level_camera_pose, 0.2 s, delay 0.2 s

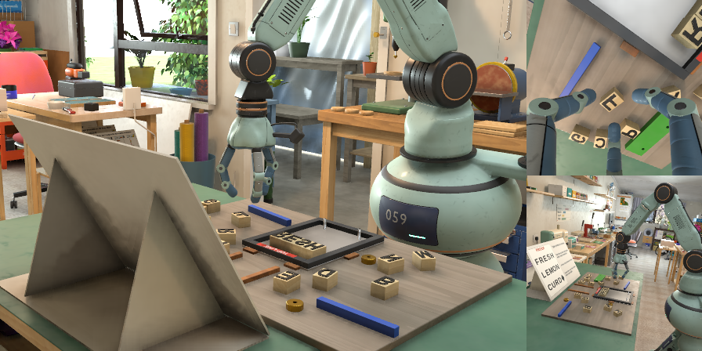R -19 327 1246, 0 100 -1, -70 0 -71, 53, tips 0 -34 146, 29 17 146, -30 17 146. Base. Camera 412, 0 23 97, 100 -2 0
R495582561500600499430500429053t500500500i500500500m500500500 B500500500

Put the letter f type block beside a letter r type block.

R494583565500600500411500454053
